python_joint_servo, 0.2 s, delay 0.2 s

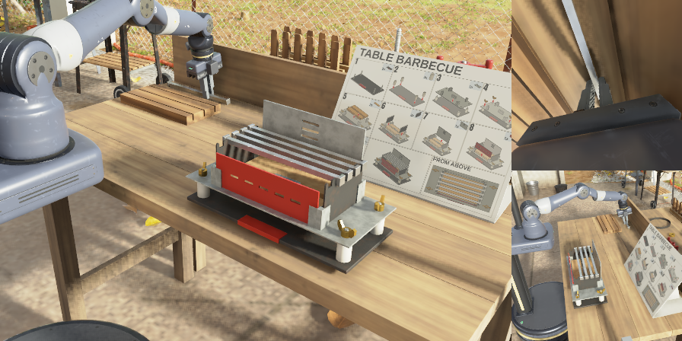R joints -15 86 18 -2 68 -74, 753 178 17, 15 1 -99, 99 -1 15, 11. Torso joints 533. Base. Camera -437 -985 582, 69 56 -45, 64 -77 2
arm.servo_j([-0.262, 1.494, 0.308, -0.035, 1.187, -1.291])
arm.gripper.move(0.011)
torso.move(0.533)
base.move(0.000, 0.000, 0.000)

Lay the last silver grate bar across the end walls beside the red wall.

arm.servo_j([-0.262, 1.423, 0.347, -0.035, 1.220, -1.291])
arm.gripper.move(0.000)
